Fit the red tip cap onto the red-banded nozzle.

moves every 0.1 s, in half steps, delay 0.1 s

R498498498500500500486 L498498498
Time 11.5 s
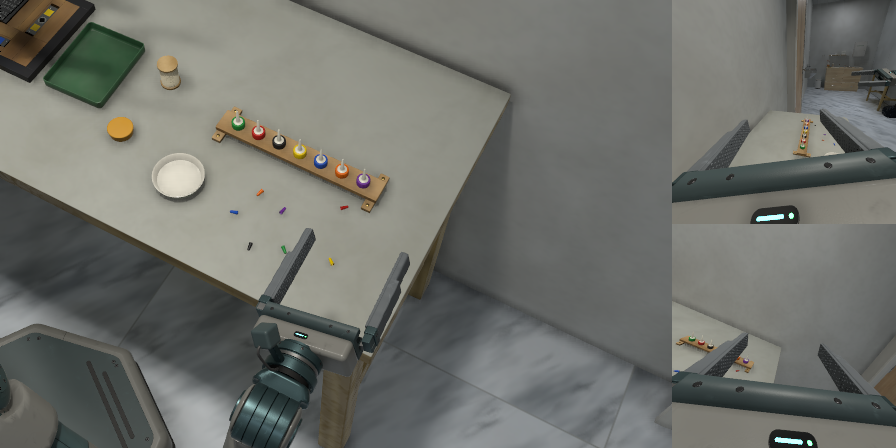C560 R519756386542507591588474461128e462828301 L418752514597514479480487403128e287794511

R499502504497500506500
R498508512494498513486
R499516522489496523500
R500522532484494532486
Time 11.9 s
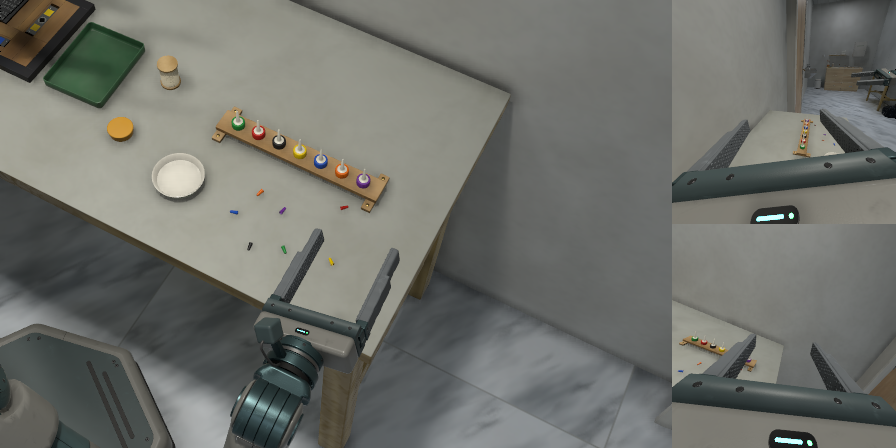C560 R519758388540513591590479463099e465825302 L418752514597514479480487403128e287794511

R501528538479494538500
R501528540479496542486
R499528540477498541500
R499528540477498539486
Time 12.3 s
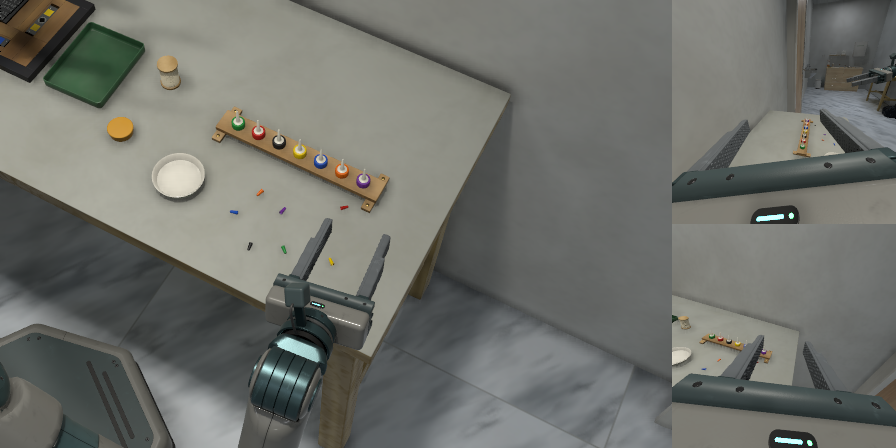C560 R519763395532533589594497467071e476816304 L418752514597514479480487403128e287794511

R499526540475500539500e557448542
R501528540475502539486
R501526540475502539500
R499526540475504539486e551436531
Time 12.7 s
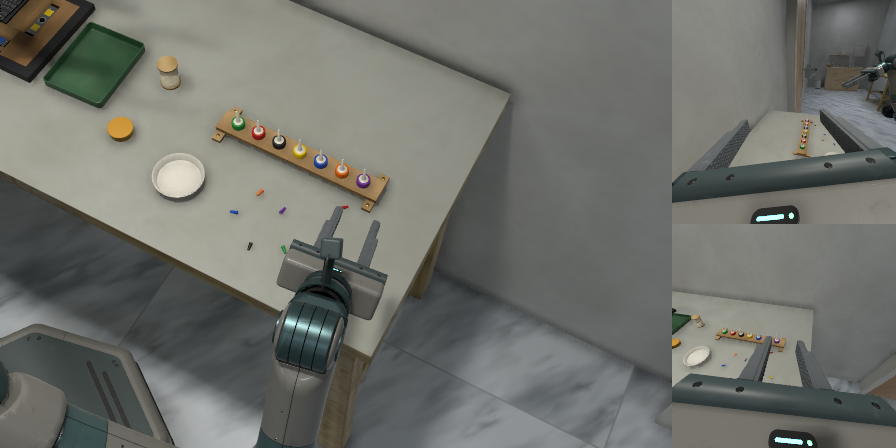C560 R520768403522553582593515466043e485807312 L418752514597514479480487403128e287794511

R499524540473506537500e553420511
R499524538471506537486e553412499
R501526538471508535500e550408504
R501526538471508535500e544416518
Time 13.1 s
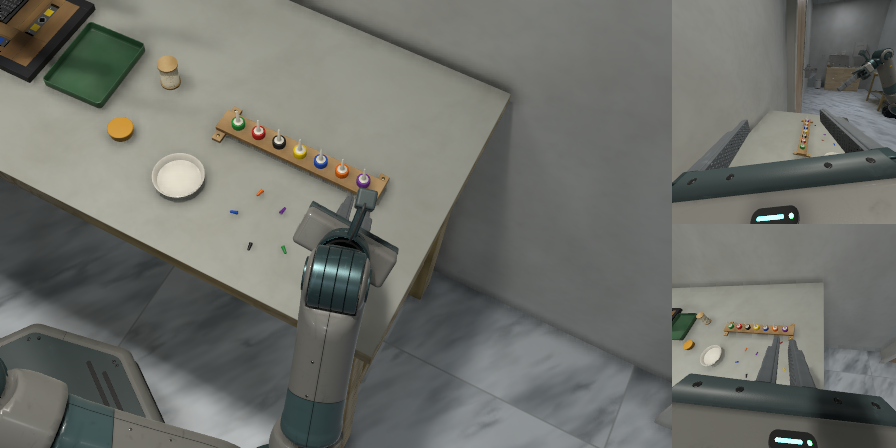C560 R520773411510570571586530459016e495792314 L418752514597514479480487403128e287794511

R501526540472510533500e538422533
R501526542470510532500e535422539
R501526542470512532500e533418542
R501526540468512530500e530414546
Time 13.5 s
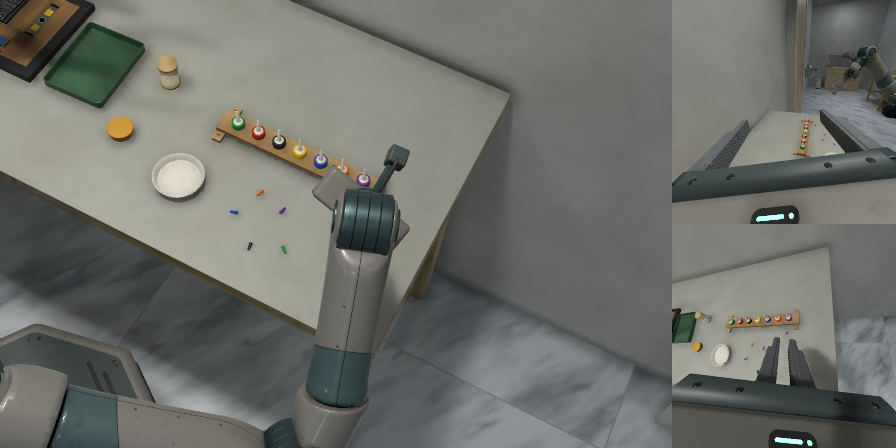C560 R520778419498583556576538447016e501778320 L418752514597514479480487403128e287794511

R503526541468514528500e525422560
R503526541466514526500e519424569
R501528540466514526500e515426574
R501528540464516526500e510420578
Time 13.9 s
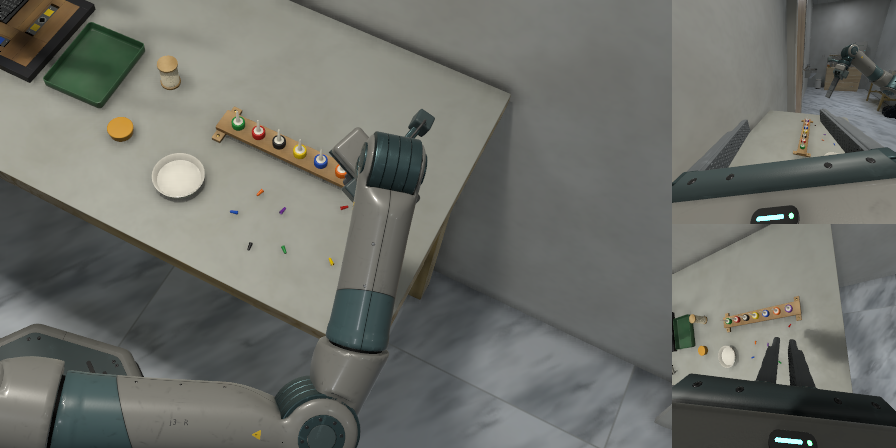C560 R521784427486591539564538433016e505764331 L418752514597514479480487403128e287794511

R501532538465516524500e504426581
R501532538463516521500e496434596
R501538538463516520500e489442605
R499542538462516517500e479450616
